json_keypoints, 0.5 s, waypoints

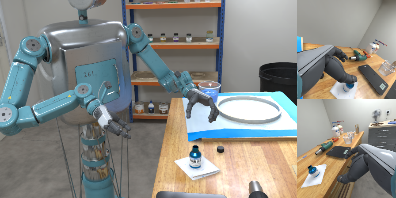R 474 -82 149, 49 62 -61, 79 -61 0, 39, tips 11 7 124, 21 83 125, 5 40 64. L 583 166 173, 52 -74 -44, -82 -57 -1, 64, tips 15 -7 125, 21 -86 126, 4 -86 126. Camera 1312 -589 660, -75 54 -37, 60 80 -4
{"right": {"points": [415.4, -156.3, 222.8, 450.7, -63.8, 148.9, 497.0, -99.9, 149.2], "thumb": [10.7, 7.4, 124.2], "index": [20.9, 82.6, 125.3], "middle": [5.1, 39.8, 64.2]}, "left": {"points": [521.1, 253.9, 225.0, 548.8, 141.5, 172.4, 617.8, 189.9, 172.8], "thumb": [15.0, -6.9, 124.6], "index": [21.5, -85.9, 125.6], "middle": [3.6, -86.3, 125.7]}}

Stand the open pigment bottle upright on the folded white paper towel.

{"done": true}
